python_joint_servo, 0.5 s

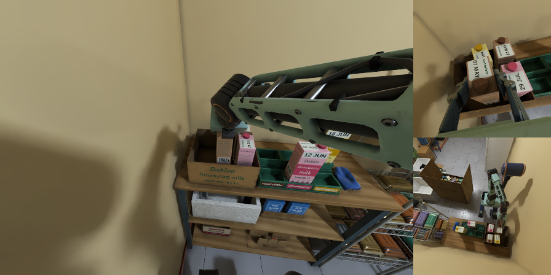R joints -32 -19 -7 126 -37 36 50, 471 102 255, 71 -2 -70, -2 -100 0, 58. Torso joints 179. Base. Head 4 35. Camera 9 141 552, 81 5 -58, 6 -100 0
arm.servo_j([-0.566, -0.324, -0.117, 2.202, -0.654, 0.620, 0.878])
arm.gripper.move(0.058)
torso.move(0.179)
base.move(0.000, 0.000, 0.000)
head.move(0.063, 0.619)

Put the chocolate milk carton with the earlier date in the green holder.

arm.servo_j([-0.721, -0.384, -0.244, 1.868, -0.465, 0.898, 0.528])
arm.gripper.move(0.049)
torso.move(0.180)
